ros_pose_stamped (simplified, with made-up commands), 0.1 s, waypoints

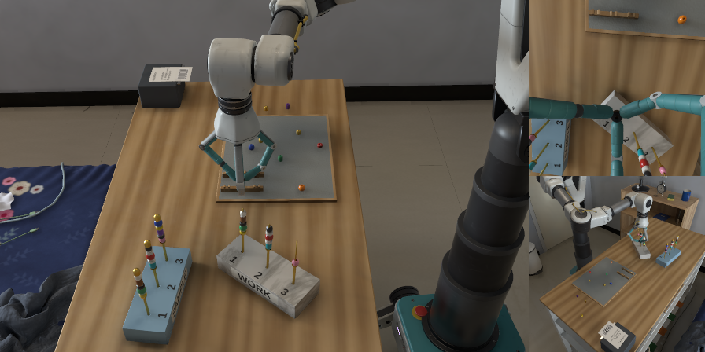R 546 -15 944, 0 0 -100, -84 54 0, 10, tips 0 -12 167, 10 5 167, -10 6 167. Base. Camera 552 836 1729, -4 -75 -66, -100 9 -4
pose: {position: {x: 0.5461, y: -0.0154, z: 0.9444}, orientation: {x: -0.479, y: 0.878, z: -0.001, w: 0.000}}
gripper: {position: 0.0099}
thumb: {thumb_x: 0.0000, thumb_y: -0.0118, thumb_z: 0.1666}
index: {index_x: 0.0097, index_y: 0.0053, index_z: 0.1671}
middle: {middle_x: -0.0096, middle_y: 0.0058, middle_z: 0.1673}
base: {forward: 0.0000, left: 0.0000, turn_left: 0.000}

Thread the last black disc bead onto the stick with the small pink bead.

pose: {position: {x: 0.5127, y: 0.0579, z: 0.9644}, orientation: {x: -0.510, y: 0.860, z: 0.002, w: -0.001}}
gripper: {position: 0.0000}
thumb: {thumb_x: 0.0000, thumb_y: -0.0108, thumb_z: 0.1660}
index: {index_x: 0.0071, index_y: 0.0039, index_z: 0.1658}
middle: {middle_x: -0.0072, middle_y: 0.0043, middle_z: 0.1658}
base: {forward: 0.0000, left: -0.0004, turn_left: 0.000}
